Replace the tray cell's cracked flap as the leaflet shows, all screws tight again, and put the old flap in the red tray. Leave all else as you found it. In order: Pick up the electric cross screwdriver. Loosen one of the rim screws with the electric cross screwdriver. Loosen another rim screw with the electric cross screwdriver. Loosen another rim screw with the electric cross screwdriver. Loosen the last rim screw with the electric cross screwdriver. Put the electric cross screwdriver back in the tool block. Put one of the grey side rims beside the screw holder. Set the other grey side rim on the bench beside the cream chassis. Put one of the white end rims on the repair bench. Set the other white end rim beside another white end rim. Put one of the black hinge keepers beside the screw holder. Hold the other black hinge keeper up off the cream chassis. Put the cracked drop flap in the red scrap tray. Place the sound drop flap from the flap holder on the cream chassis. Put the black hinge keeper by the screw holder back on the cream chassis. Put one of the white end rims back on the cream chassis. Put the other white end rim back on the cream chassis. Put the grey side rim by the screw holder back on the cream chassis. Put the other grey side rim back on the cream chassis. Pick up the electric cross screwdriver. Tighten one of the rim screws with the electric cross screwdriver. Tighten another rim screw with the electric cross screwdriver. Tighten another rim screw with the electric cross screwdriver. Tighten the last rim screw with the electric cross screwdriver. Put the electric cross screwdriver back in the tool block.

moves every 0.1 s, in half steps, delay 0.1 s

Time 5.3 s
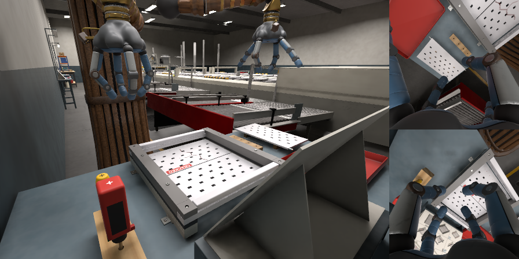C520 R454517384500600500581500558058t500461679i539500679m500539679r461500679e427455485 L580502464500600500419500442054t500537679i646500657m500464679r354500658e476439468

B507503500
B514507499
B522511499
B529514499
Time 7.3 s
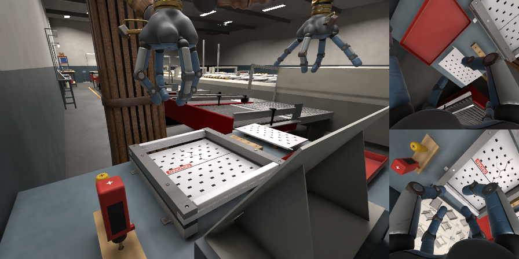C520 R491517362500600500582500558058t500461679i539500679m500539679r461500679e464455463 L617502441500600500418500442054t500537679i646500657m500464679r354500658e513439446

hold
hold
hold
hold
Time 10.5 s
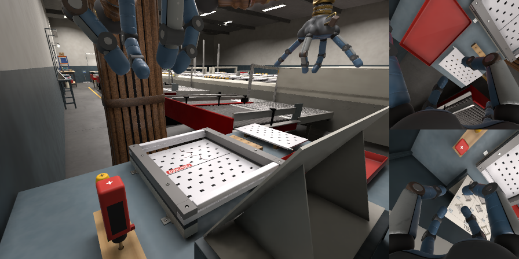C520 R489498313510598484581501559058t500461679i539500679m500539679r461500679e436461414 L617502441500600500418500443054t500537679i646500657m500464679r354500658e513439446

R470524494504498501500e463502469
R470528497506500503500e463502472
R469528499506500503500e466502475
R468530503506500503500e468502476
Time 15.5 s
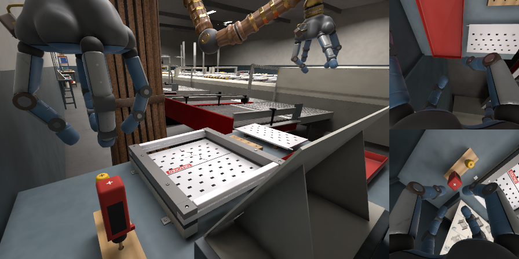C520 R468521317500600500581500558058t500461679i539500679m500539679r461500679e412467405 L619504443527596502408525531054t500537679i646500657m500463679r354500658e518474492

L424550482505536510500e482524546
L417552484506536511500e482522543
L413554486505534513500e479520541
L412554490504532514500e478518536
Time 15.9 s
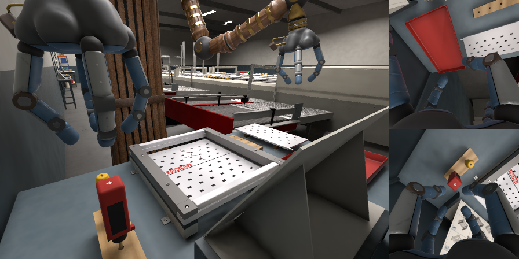C520 R468521317500600500581500558058t500461679i539500679m500539679r461500679e412466405 L602515439520598500417517553054t500537679i646500657m500463679r354500658e512480503

L410550492504530514500e478516534
L412546493504528514500e479514529
L415542496504526514500e481510526
L422536497502522513500e483508522
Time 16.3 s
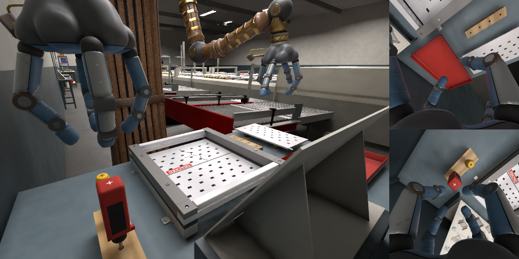C520 R468521317500600500581500558058t500461679i539500679m500539679r461500679e412466405 L580527437509600500431506572054t500537679i646500657m500463679r354500658e506484511

L429530498499520513500e484506518
L438526500501518511500e487506515
L448520501500514508500
L459514501500510508500
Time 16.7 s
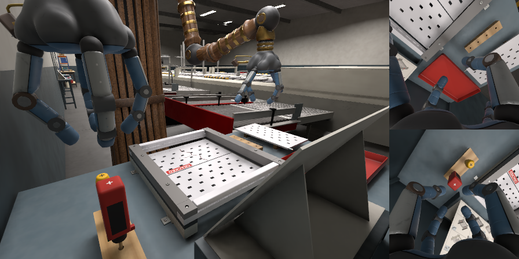C520 R468521317500600500581500558058t500461679i539500679m500539679r461500679e412466404 L567533437502600500440501580054t500537679i646500657m500463679r354500658e501486516

L470510500500506506500
L485504502500504503500
L494500503
hold
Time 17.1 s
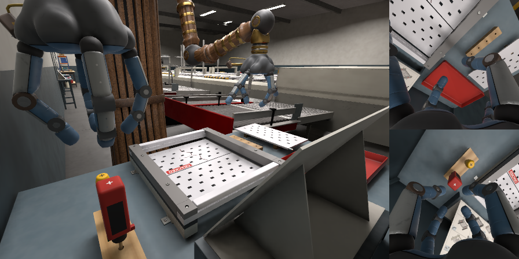C520 R468521317500600500581500558058t500461679i539500679m500539679r461500679e412466404 L564534437500600500443500582054t500537679i646500657m500463679r354500658e500486517

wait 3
L500500503
L502500504
hold
hold
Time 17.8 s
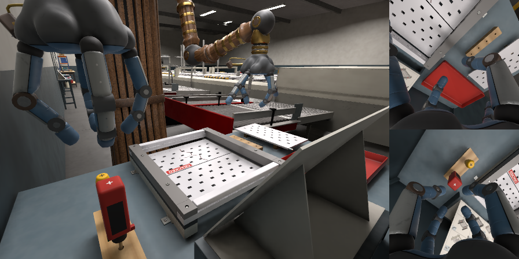C520 R468521317500600500581500558058t500461679i539500679m500539679r461500679e412466404 L564534437500600500443500582054t500537679i646500657m500463679r354500658e500486517

hold
R499516504 L490504491
R499536504 L478512477
R497556503 L464520465
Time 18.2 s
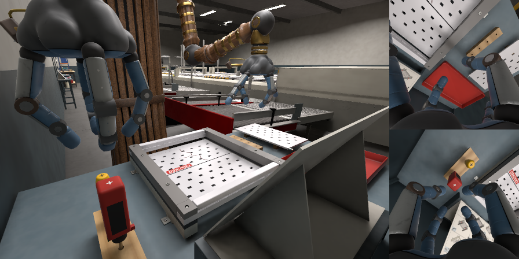C520 R468526317500600500581500558058t500461679i539500679m500539679r461500679e412467405 L562535434500600500443500582054t500537679i646500657m500463679r354500658e500486516

R499566501500498500500 L454526453
R499558501 L451530447499500501500
R499540501 L452528451
R499518504 L463520464497500500500
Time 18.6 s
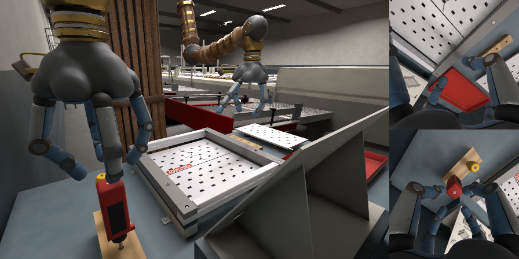C520 R468538317500600501581500559058t500461679i539500679m500539679r461500679e412467405 L552542423500600501442499582054t500537679i646500657m500463679r354500658e500485513

L475512477
L488504492
hold
L500500503
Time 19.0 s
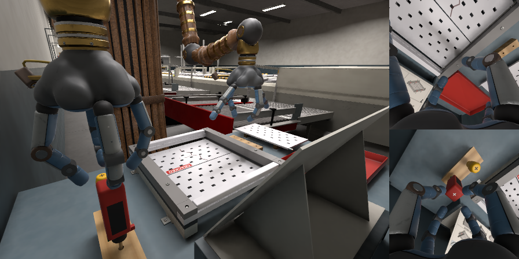C520 R468539317500600500581500559058t500461679i539500679m500539679r461500679e412467406 L548544420500600500442500582054t500537679i646500657m500463679r354500658e499485512

hold
hold
R499498501
R499506501500502500500
R499518501
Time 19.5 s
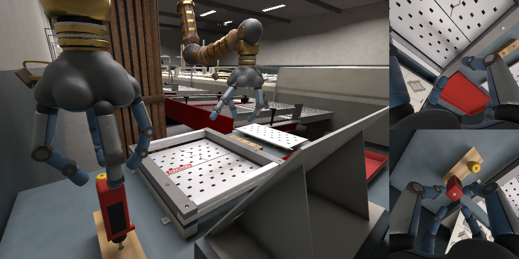C520 R468539317500600500581500558058t500461679i539500679m500539679r461500679e412467406 L549544419500600500442500582054t500537679i646500657m500463679r354500658e499485512

R497534503500502500500
R497548503
R499554501
R500554503
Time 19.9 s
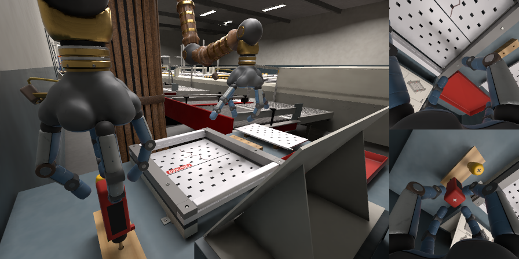C520 R468549317500600501582500557058t500461679i539500679m500539679r461500679e413466405 L549544420500600499442500582054t500537679i646500657m500463679r354500658e499485512

R500546503
R499536504
R499520504
R499506504
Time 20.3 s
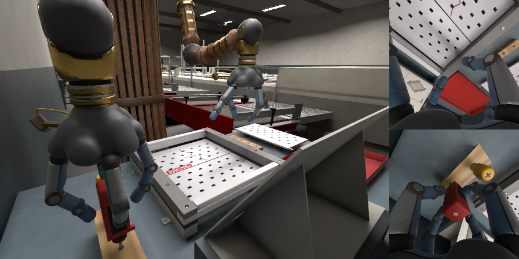C520 R468559317500600501582500557058t500461679i539500679m500539679r461500679e414465404 L549544419500600500442500582054t500537679i646500657m500463679r354500658e499485512

hold
hold
hold
Rt500506500i496500500m500496500r504500500
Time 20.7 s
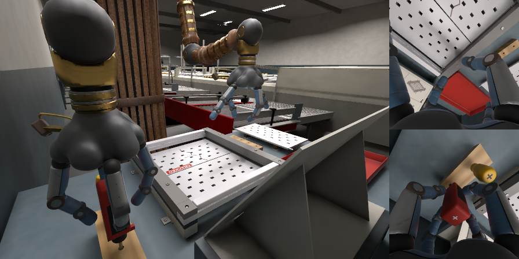C520 R468559317500600500582500557057t500461679i539500679m500539679r461500679e414465404 L549544419500600500442500582054t500537679i646500657m500463679r354500658e499485512

hold
Rt500506500i496500500m500496500r504500500
Rt500506500i495500500m500495500r505500500
Rt500505500
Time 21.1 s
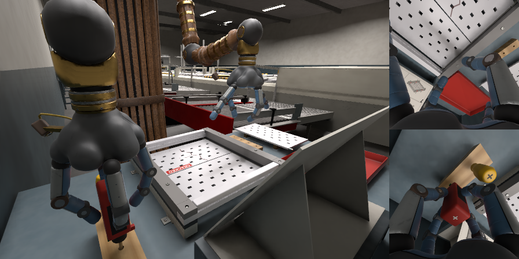C520 R468559317500600500582500557045t500469679i534500679m500534679r466500679e414465404 L549544419500600500442500582054t500537679i646500657m500463679r354500658e499485512

Rt500506500i495500500m500495500r505500500
Rt500500499i501500500m500495500r505500500
Ri501499500m500495500r505500500
Rm500500499r505500500
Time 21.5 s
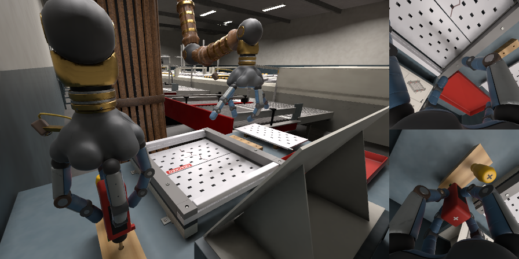C520 R468559317500600500582500557040t500469679i533500679m500529679r473500679e414465404 L549544419500600500442500582054t500537679i646500657m500463679r354500658e499485512

Rm500501500r505500500
Ri499500500m500499500r501500500
Rt500509496i486500494m500486494r512500494
Rt500518491i473500486m500473486r524500486
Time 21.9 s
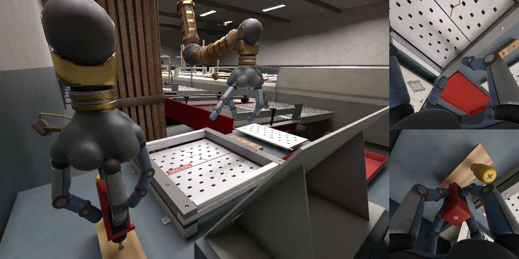C520 R468559317500600500582500557037t500471678i532500679m500528678r475500678e414465404 L549544419500600500442500582054t500537679i646500657m500463679r354500658e499485512

Rt500523487i465500479m500466479r532500478
Rt500520489i469500483m500470483r529500482
Rt500522488i467500481m500468481r531500480
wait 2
R500484503
R500466503
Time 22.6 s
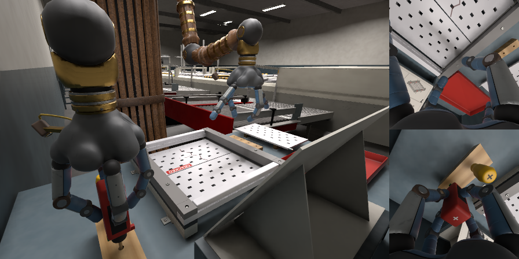C520 R468558317500600500582500557035t500472678i531500678m500527678r476500678e414466404 L549544419500600500442500582054t500537679i646500657m500463679r354500658e499485512

R499446501
R499426501
R502412504 L494500497
R502408507 L487504485
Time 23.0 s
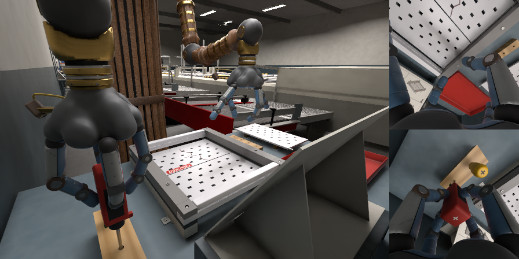C520 R468546317500600500582500557035t500472678i531500678m500527678r476500678e412468406 L548544419500600500442500582054t500537679i646500657m500463679r354500658e499485512

R508424524 L474510469
R518448549 L461516451
R529470572 L453522439
R538486592 L449524432
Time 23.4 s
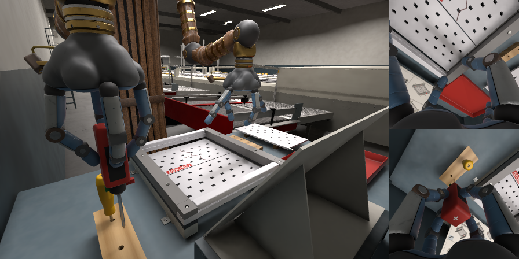C520 R472531327500600500582500557035t500472678i531500678m500527678r476500678e411471412 L540548408500600500442500582054t500537679i646500657m500463679r354500658e501483505

R543496601 L449522432
R545498605 L450520439
R542498603 L459516450
R540498599 L471510466
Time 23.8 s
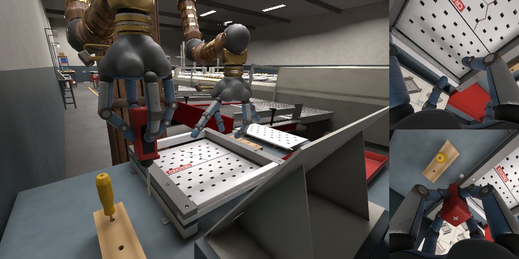C520 R480531346500600499582500557035t500472678i531500678m500527678r476500678e410478425 L531553395500600501442499582054t500537679i646500657m500463679r354500658e502480495

R535502580m501468480r531499480 L485504481
R522508556 L494500495
R511506532
L500498503500500500500
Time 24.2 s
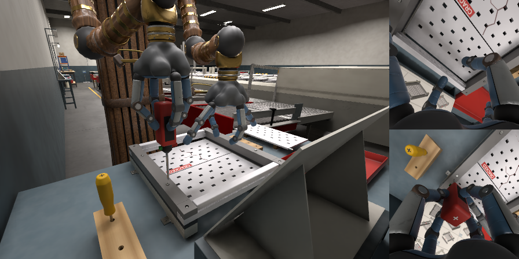C520 R487533362500600500582500557035t500472678i531500678m500527678r476500678e410480431 L528554391500600500442500582054t500537679i646500657m500463679r354500658e502479493

hold
L499498501
hold
L496498502
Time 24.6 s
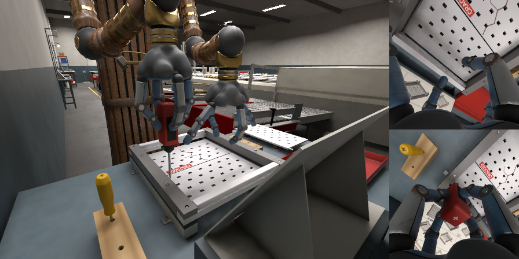C520 R487533362500600500582500557035t500472678i531500678m500527678r476500678e410480431 L528554391500600500442500582054t500537679i646500657m500463679r354500658e502479493

L490498502
L487498502500498500500
L487498502
L487498499500498500500
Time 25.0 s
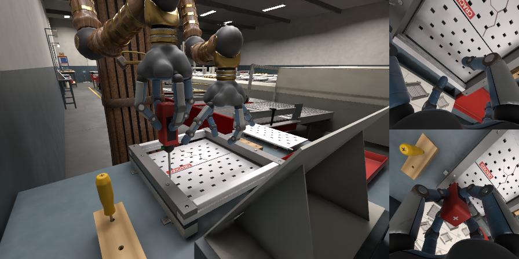C520 R487533362500600500582500557035t500472678i531500678m500527678r476500678e410480431 L526554391500600500442500581054t500537679i646500657m500463679r354500658e501479493

L487498499
L489498498499498499500
L489498498
L490498496e509494490
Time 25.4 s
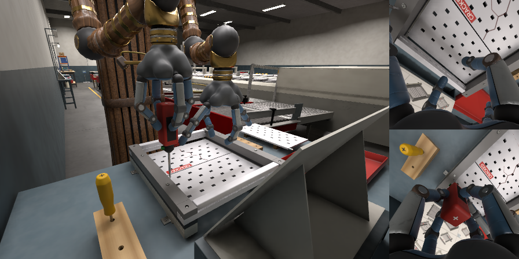C520 R487533362500600500582500557035t500472678i531500678m500527678r476500678e410480431 L523554390500600500440500580054t500537679i646500657m500463679r354500658e501479493

L488498495i501500500
L488498495i501500499
L487500494i502500498
L490500496i502500498
